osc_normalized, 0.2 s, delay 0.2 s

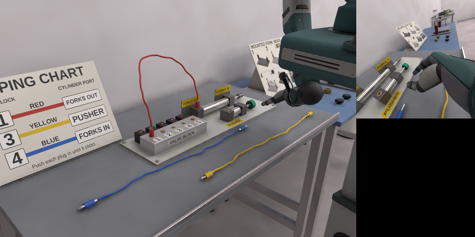R 406 -109 958, 78 28 -55, 31 -95 -4, 13, tips 15 27 125, 16 67 126, 6 43 74. Base. Camera -391 806 1403, 77 -49 -41, -54 -84 1

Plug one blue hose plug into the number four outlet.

[0.003, 0.003, 0.000, 0.000, 0.000, 0.000, 0.73, 0.000, 0.000, 0.000, 0.000, 0.000, 0.000, 0.000, 0.000, 0.000, -0.173, -0.005, 0.093]
